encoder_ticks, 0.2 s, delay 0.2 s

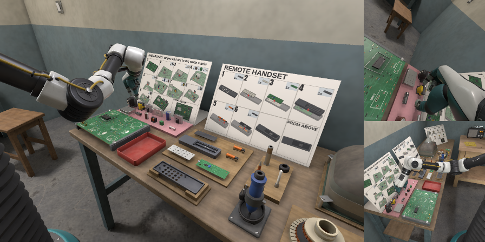R joints 25 45 87 62 -74 -45, 536 -457 124, 13 -13 -98, 77 64 2, 27, tips 15 17 125, 15 75 125, 6 44 74, -10 40 66, -21 39 59. Torso joints 299. Base. Camera -355 -707 465, 88 2 -48, 2 -100 0
2337,2557,3035,2757,1204,1532,27,15,17,125,15,75,125,6,44,74,-10,40,66,-21,39,59,299,0,0,2048

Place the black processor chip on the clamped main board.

2348,2525,2926,2800,1208,1289,27,15,18,125,15,76,125,6,44,74,-10,40,66,-21,39,60,299,0,0,2048
